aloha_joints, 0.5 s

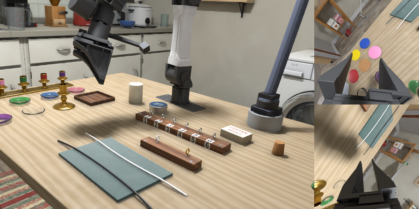R joints -6 -2 111 40 65 31, 412 -246 142, 52 37 -77, 33 74 58, 28. L joints -25 -34 140 30 60 107, 359 306 176, 75 -20 -63, -61 -57 -55, 75. Camera 800 410 326, -63 -71 -31, -76 65 5
[-0.439, -0.586, 2.448, 0.523, 1.043, 1.874, 1.00, -0.113, -0.040, 1.934, 0.694, 1.128, 0.544, 0.38]

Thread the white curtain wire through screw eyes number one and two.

[-0.439, -0.586, 2.448, 0.523, 1.043, 1.874, 1.00, 0.038, 0.170, 1.644, 0.902, 1.202, 0.048, 0.31]
